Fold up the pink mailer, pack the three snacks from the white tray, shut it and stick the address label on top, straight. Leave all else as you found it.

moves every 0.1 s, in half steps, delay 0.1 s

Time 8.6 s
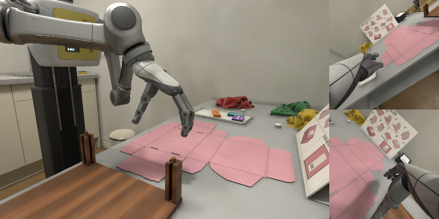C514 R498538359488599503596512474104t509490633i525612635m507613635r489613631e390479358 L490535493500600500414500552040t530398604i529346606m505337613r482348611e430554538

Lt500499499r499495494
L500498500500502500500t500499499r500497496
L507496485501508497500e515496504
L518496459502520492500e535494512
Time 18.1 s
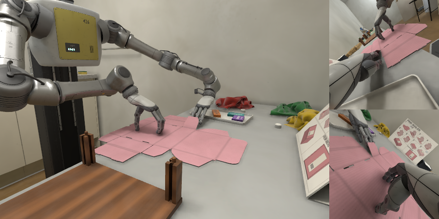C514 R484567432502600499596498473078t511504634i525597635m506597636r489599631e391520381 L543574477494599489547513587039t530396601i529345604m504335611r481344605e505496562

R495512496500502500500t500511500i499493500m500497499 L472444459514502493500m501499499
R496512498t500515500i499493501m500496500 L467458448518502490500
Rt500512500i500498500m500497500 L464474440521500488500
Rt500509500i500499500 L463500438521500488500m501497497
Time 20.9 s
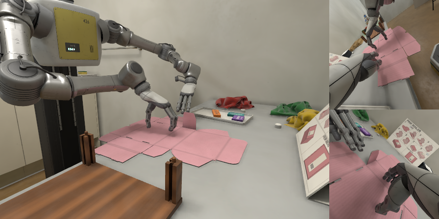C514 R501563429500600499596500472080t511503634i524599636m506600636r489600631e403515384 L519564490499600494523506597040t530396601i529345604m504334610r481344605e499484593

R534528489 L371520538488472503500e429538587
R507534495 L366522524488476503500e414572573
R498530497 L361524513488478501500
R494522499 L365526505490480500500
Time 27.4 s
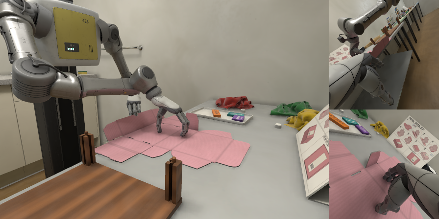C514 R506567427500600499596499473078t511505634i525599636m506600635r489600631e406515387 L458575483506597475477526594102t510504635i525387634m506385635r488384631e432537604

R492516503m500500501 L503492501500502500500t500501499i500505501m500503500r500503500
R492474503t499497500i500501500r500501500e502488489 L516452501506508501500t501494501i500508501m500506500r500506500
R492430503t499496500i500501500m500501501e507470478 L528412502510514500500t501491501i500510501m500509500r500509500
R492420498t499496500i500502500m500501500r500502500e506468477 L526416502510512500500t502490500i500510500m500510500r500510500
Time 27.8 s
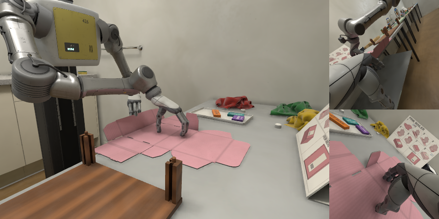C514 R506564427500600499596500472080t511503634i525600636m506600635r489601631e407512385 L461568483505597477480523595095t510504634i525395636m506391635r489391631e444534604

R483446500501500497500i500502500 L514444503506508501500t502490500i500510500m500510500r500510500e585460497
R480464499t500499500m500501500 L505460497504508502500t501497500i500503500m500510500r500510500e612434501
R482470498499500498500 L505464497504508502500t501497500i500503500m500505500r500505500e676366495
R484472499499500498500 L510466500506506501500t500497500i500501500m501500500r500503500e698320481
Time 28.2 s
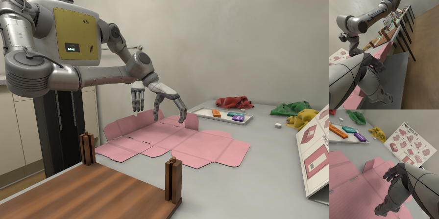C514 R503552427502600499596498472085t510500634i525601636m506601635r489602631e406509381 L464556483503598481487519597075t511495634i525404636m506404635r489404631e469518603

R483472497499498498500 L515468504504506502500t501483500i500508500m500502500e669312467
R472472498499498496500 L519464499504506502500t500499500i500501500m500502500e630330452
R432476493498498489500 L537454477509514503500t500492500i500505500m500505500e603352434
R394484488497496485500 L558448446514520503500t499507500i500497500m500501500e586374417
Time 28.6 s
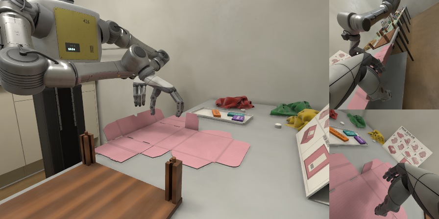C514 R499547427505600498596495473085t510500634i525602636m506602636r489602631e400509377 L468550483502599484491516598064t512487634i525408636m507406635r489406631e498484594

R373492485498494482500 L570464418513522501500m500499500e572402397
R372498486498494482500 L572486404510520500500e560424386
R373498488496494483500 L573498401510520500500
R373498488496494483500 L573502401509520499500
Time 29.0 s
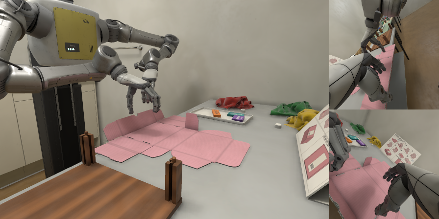C514 R474545424518598496596481477085t510500634i525602636m506602636r489602631e374513369 L483544466499600493506507600069t512492634i525406636m507406635r489406631e511466571

R373498488496494483500e354498481 L571506403509520499500
R373502488495494482500e347486489 L566520409507518500500
R376512488495496479500e335480504 L549554430503514498500
R387530490495496475500e331482522 L530588455502510499500
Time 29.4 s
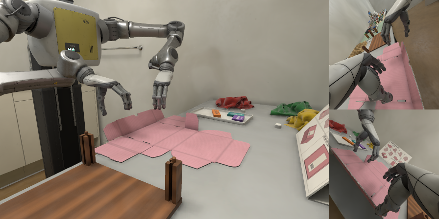C514 R448544421532595494593467482085t510500634i525602636m506602636r489602631e341511368 L497548447498600499521501598070t512492634i525406636m507406635r489406631e515454545

R418568498494496470500e351506549 L512598479502506499500
R448604502492498464500e382534571 L504588492
R465624505493498461500e413548582 L498566501499500498500
R470620506493498466500e447546568 L498544504
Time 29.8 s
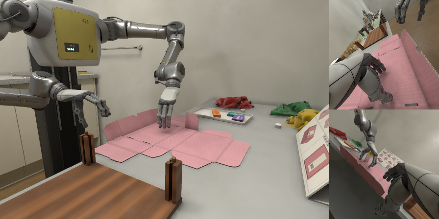C514 R434559419554584490582445485085t510500634i525602636m506602636r489602631e315516380 L500567442499600501525499597070t512492634i525406636m507406635r489406631e514465536

R480578506e480528538 L497526507
R494532502499498496500 Lt500499500
hold
L498526508i500498500
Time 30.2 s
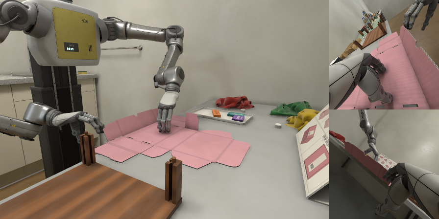C514 R431572420564576488575435487085t510500634i525602636m506602636r489602631e312520385 L500567441500600499525501597069t511493634i525408636m506408635r489406631e514466536

R506500498t500502500i500498500m500498500r500498500 Lm500497501
R524500486t501505500i500496500m500495500r500495500 Lt500497500i500497500
R544498472501500502500i500496500r500495500 Lm500496501
R551498465t501504500i500496500m500495500r500495500
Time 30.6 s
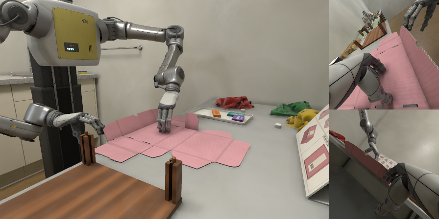C514 R435572418563576489575435487079t511504634i525599636m506598636r489599631e315520384 L500567441500600499525501597069t511493634i525408635m507408635r489406631e514466536

R552496462502500506500t501504500i500496500m500496500 Li501497500
R551490460502500513500t500511500i500494500r500498500e543492471 Lt501497500m500496501
R550482463502502520500t501524498i499487500m500494499r500499500e552482459
R551478475504502527500t500499500i501500500m500501500e566476452 Lt501496501i500496500m499495502
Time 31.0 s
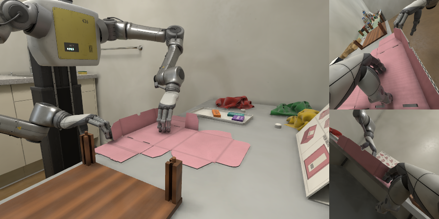C514 R445571410558581490579441486063t512513634i525592636m506592635r489595631e324519378 L500567441500600499525501597070t512493633i525407635m507407635r489406631e514467537

R549476490507500532500i500504500e581470449
R549476508507500534500m500505500e595466447
R547478519505500535500t499495500i500503500m500502500
R544480533505500533500i501503500 Lm499494502
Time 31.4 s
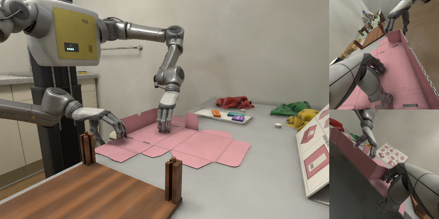C514 R455567409539592493590461484068t512509634i524592636m507594635r489594631e343513368 L500567441500600499525500597070t511493634i525406635m507408635r489406631e514467536

R538480544505504528500m500499500 Lt501495500
R525482553504514519500m500499500
R513486554501520509500e563536527
R505492535499514503500i500501499e536528521 Lm499493502
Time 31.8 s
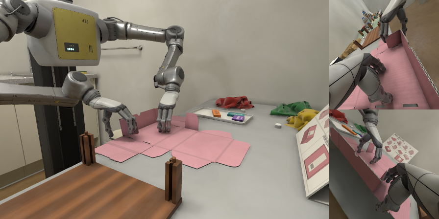C514 R461563418522597495595477477070t512508634i525594636m506594635r489594631e360516370 L500567441500600499525501597070t512493634i525406635m507407635r489406631e514467537

hold
R500500500500502500500 Li500499500
Li501500500
Lt501495501
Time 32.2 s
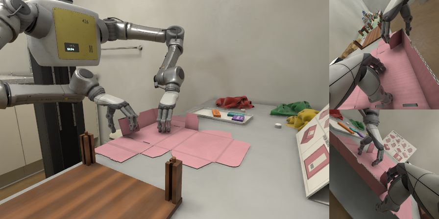C514 R461563421521597493594478473070t512508634i525595635m506594635r489594631e361517371 L500567441500600499525501597071t512492634i525404635m507407635r489406631e514467537

Li500501500m499493502
Ri500499501
R503502498
R505504497 Lt501494500i500502500m499492502
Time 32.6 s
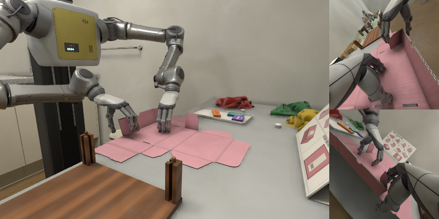C514 R461563421522597493594477473070t512508634i525594636m506594635r489594631e361517371 L500567441500600500525500597070t512492634i525405635m507407635r489406631e514467537

R503502498
hold
Li499502500
Li499502500
R502500503500502500500t500503500i500498500m500497500r500497500 Lm499491502
R505496511500508500500t501504500i500496500m500495500r500495500 Lm499491503
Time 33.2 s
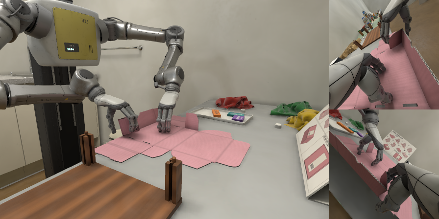C514 R461563421522597493594477473070t512508634i525594636m506594635r489594631e362518371 L500567441500600499525501597070t512492634i525406635m507407635r489406631e514467537

R507494517500514500500t501504500m500495500r500495500
R508494522500516500500t501504500i500496500m500495500r500495500 Li500502501
R506494520500514500500t501504500i500496500m500495500r500495500 Li500501500
R508494519501514502500t501504500i500496500m500495500r500495500 Lt501494501i500499500
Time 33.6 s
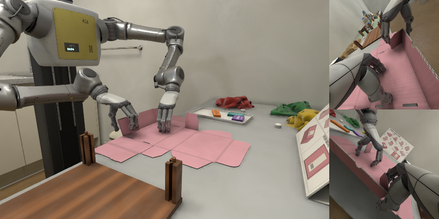C514 R462562424521597492590477464059t512513634i524589636m506587635r489588631e366523376 L500567441500600499525501597069t512492634i524407636m507407635r489406631e514467537

R507494517501514502500t501504500i501501500m500495500r500495500
R508494519498516501500t501504500m500495500r500495500 Lm499490502
R506494515498512501500t501504500m500495500r500495500e527516522
R504496509500506500500t501504500m500495500r500495500e516504509 Lt501494500
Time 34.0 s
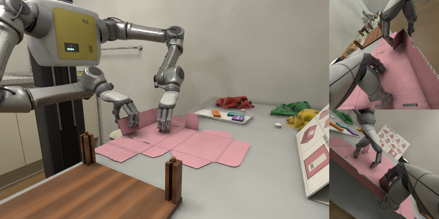C514 R464561428519598490586478454051t513518634i525589636m506580635r489581631e372528382 L500567441500600499525501597069t512492634i524406635m507407635r489406631e514467537

Rt501504500m500495500r500495500
Rt501504500m500495500r500495500
Rt501504500m500495500r500495500
Rm500495500r500495500
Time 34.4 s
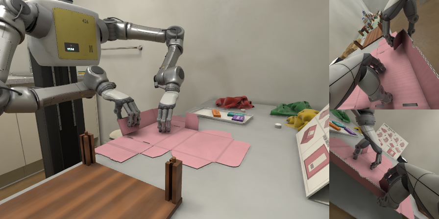C514 R464560428519598489585478453043t514523634i525590636m506574635r489575631e372528382 L500567441500600499525501597069t512492634i524406636m507407635r489406631e514467537

Rt501503500m500495500r500495500
Rt501503500m500495500r500495500
Rt501503501m500500499r500495500 Lm499490502
Rt501503501m500501500r500495500
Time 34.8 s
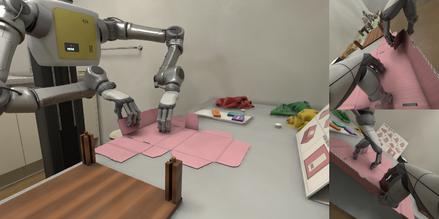C514 R464560428519598489585478453037t515527634i525590636m506569636r489568631e372528382 L500567441500600499525501597069t512492634i524406636m507407635r489406631e514467537

Rt500501500i500499500m500498500r500506500
Rt500505498i499496499m500495499 Lm498490501
Rt500504498
Rt500506499i500496500m500495499r500501500 Lm498489501
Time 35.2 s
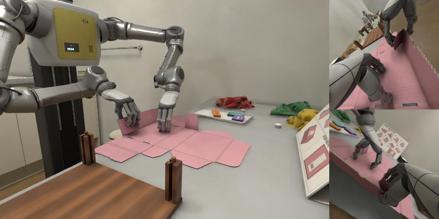C514 R464560428519598489585478453033t515528634i525587635m506568635r489572631e372528382 L500567441500600499525501597069t512491634i524406635m506406635r489406631e514467537

Rt500505499r500499500 Lt501495500
Rt500505499 Lm499492502
Rt500505499i500498500m500497499r500498500 Li501500500
Rt500505499 Lm500494502
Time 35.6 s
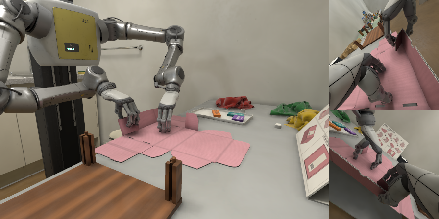C514 R464560428519598489585478453028t515531634i525584635m506565635r489572631e372528382 L500567441500600499525501597071t512492634i525406635m506404635r489406631e514467537

Rt500505499r500498500
Rt499505499m500497499 L500500500500500500500m500494502
Rt499505499 Lm500495502
Rt499504500i500499500 Lt500499500m500497501
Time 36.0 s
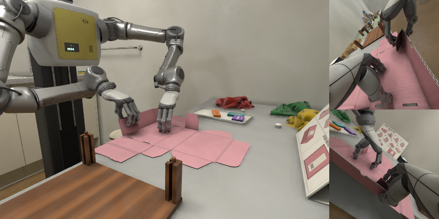C514 R464560428519598489585478453025t516533633i525583635m506564635r489570631e372528382 L501567441500600499525501597069t512488634i525407635m506400637r489406631e514467537

Rt499504500m500497500r500499500 Lt499504500m500503500
Rt499504499i500498500 Li499500500m500504500
R498500501t499504499i500498500m500496499r500498500 Lm500505499
Rt499505499i500498500m500496499 L498498501500500500500m500505499
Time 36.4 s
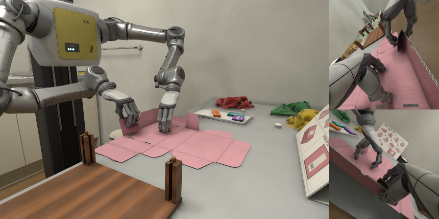C514 R464560428519598489585478453022t516534634i525581635m506563636r489569631e372528382 L501567441500600498525501597071t512491634i525407635m506401636r489406631e514467538

Rt499505499r500498500 Lt500501500m500505499
Rt499505499i500499500m500497499 Lm500502500
Rt498504499i500498500m500496499r500498500
Rt498504499
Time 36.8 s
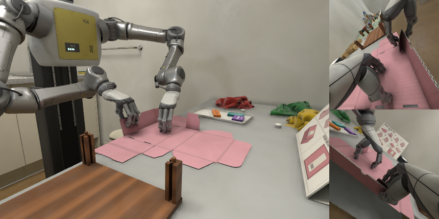C514 R464560428519598489585478453018t516536634i525579635m507561635r489566631e372528382 L501567441500600498525501597069t512491634i524406635m506407635r489406631e514467538

Rt499502500i500499500m500499500r499500500 L495506503t500503500i500497500m500497500r500498500
Rt500499500i500501500m500501500r500501500 L493520507503500501500
Ri500502500m500502500r500502500 L494526509504500502500
Rt500499500i500503500 L495526511
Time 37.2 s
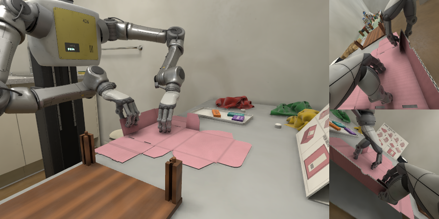C514 R464560428519598489585478453019t516535634i525579635m507562636r489566631e372528382 L501567441501600499525501597072t512492634i524404635m506405635r489404631e514466536

Rt500499500m500501500r500502500 Lt500503500m501499501
Rt500498500i500502500m500501500r500502500 Li501500500m501499501
Rt499495500i500505500m500506500r500506500
Rt498490500i500508500m500512499r500511500 Lt499504500
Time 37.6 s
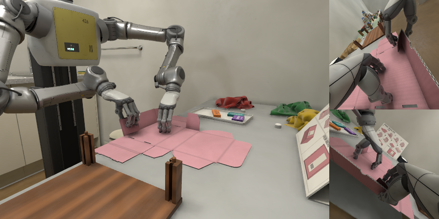C514 R464560428519598489585478453024t516533634i525582635m507564636r489569631e372528382 L501567441500600500526500597072t512492634i525404635m506404635r489404631e514466536

Rt498487500i500510500m499520498r500512500 Lm501499501
Rt498487500i500511500m499518498r500513500 Lt499505500
Rt498488500i500512500m500516500r500512500 Li501501500m502498501
Rt498488500i500511500m500511501r500511500
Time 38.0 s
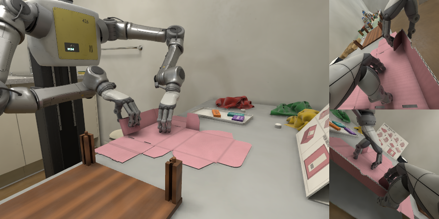C514 R464560428519598489585478453056t513518634i525595635m506586634r489585631e372528382 L501567441500600500525500597072t512492634i525404635m506404635r489404631e514466536

Rt498489500i500510500m500509501r500510500 Lt499506500
Rr500507500 Lm501498502
Ri500502500 Lt499507500
hold
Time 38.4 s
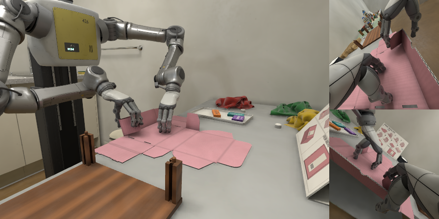C514 R464560428519598489585478453080t511506634i525607635m506597635r489597632e372528382 L501567441500600500525500597072t512493634i525404635m506405635r489404631e514467536

R504490499495500493500i500498500 L494526512m502497502
R514478495488500479500i500498500 Li499500500
R524470496485500474500i500498500 Lt499507499
R532472497488500479500i500498500 Lt499508499m502496501
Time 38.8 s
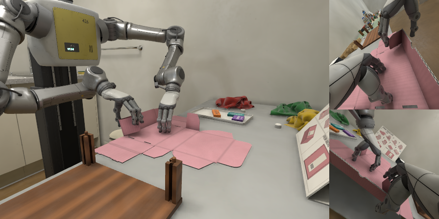C514 R466557427528595484583468454080t511505634i525605636m506597635r489597632e372528382 L501567441500600499525501597072t511493634i525404635m506405635r489404631e514467537

R532482515495496493500i500497500e532496505
R526496538504490509500i500497500e542496508 Lm502496502
R520508554509484520500e547496512 L495498511m502496502
R518514558513482525500i500498500e549496515 L495452511t499509500m502495502
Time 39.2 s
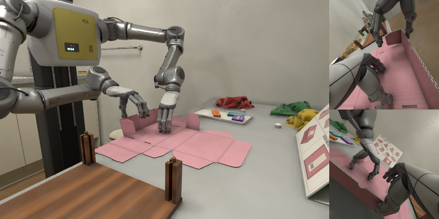C514 R472555432530594485585466459078t511505634i525601636m506597635r489597632e380528385 L501567441500600499525501597075t511495634i525404635m506404635r489404631e514466537

R513514544511486524500i500497500e541494511 L501422504t500499500
R506512523511492519500i500497500 L508426502499506503500t501495501m499502499
R505514507509498516500i500497500 L509452499499508506500t501494500m498503498
R506516501506498515500 L517462496499508506500m499503499
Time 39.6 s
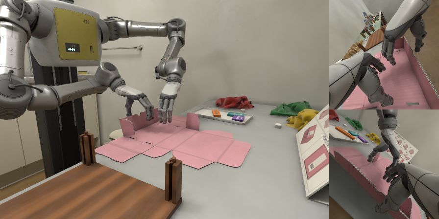C514 R475559440515599494592484464076t511505634i525598636m506597635r489597632e386527386 L502555442498600499528501596078t511497634i525404635m507402636r489404631e514448534

R506516501505498514500 L528460498498506501500
R505520497506498513500 L554460497497510499500e455420407
R507524500506498515500 L560486503496518508500e491508465
R509526503506498515500 L571500507496524512500e511554495
